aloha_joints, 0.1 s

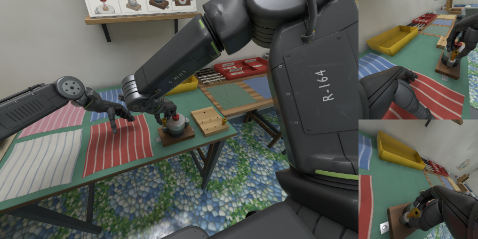R joints 134 10 -134 111 -83 74 -45, 486 -96 110, 0 0 -100, 63 -78 0, 24, tips 13 21 105, 21 58 105, 5 58 105, -9 34 51, -18 34 46. L joints 90 34 -90 81 113 -64 15, 536 51 85, -52 -23 -83, -72 63 28, 81, tips 13 10 103, 18 -89 104, 3 -90 105, -11 -90 102, -24 -88 86. Torso joints 595. Base. Head -20 45. Camera 131 -27 468, 66 -24 -71, -34 -94 0
[1.564, 0.590, -1.567, 1.420, 1.980, -1.122, 0.260, 1.00, 0.013, 0.010, 0.103, 0.018, -0.089, 0.104, 0.003, -0.090, 0.105, -0.011, -0.090, 0.102, -0.024, -0.088, 0.086, 2.347, 0.175, -2.336, 1.933, -1.457, 1.300, -0.783, 0.30, 0.013, 0.021, 0.105, 0.021, 0.058, 0.105, 0.005, 0.058, 0.105, -0.009, 0.034, 0.051, -0.018, 0.034, 0.046, 0.595, 0.000, 0.000, 0.000, -0.350, 0.784]

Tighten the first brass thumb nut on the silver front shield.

[1.564, 0.589, -1.567, 1.419, 1.980, -1.122, 0.260, 1.00, 0.013, 0.010, 0.103, 0.018, -0.089, 0.104, 0.003, -0.090, 0.105, -0.011, -0.090, 0.102, -0.024, -0.088, 0.086, 2.379, 0.318, -2.350, 2.091, -1.721, 1.101, -1.061, 0.31, 0.013, 0.021, 0.105, 0.020, 0.058, 0.105, 0.005, 0.057, 0.105, -0.009, 0.034, 0.051, -0.019, 0.034, 0.047, 0.595, 0.000, 0.000, 0.000, -0.349, 0.783]
